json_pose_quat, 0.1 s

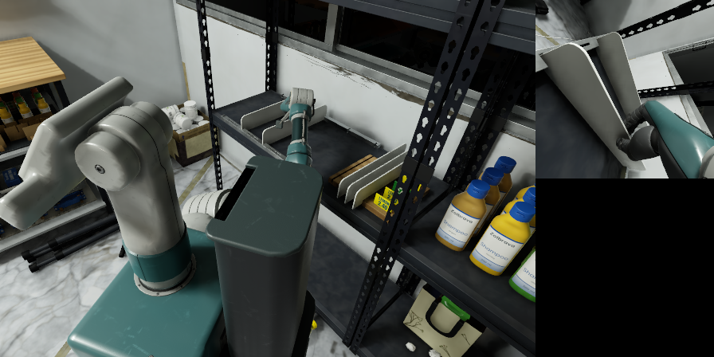R 85 -904 718, -27 -52 -81, 84 -54 6, 0, tips 15 39 124, 24 52 126, 7 53 125, -10 43 56, -22 42 51. Base. Camera -159 205 1360, 23 -73 -64, -95 -32 1
{"arm": {"position": [0.085, -0.904, 0.718], "rotation": [0.174, 0.840, 0.447, -0.254], "gripper": 0.000, "thumb": [0.015, 0.039, 0.124], "index": [0.024, 0.052, 0.126], "middle": [0.007, 0.053, 0.125], "ring": [-0.010, 0.043, 0.056], "little": [-0.022, 0.042, 0.051]}, "base": [0.000, 0.000, 0.000]}

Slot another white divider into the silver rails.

{"arm": {"position": [0.084, -0.904, 0.717], "rotation": [0.174, 0.840, 0.447, -0.253], "thumb": [0.017, 0.049, 0.121], "index": [0.022, 0.047, 0.124], "middle": [0.006, 0.050, 0.123], "ring": [-0.010, 0.044, 0.056], "little": [-0.021, 0.042, 0.051]}}
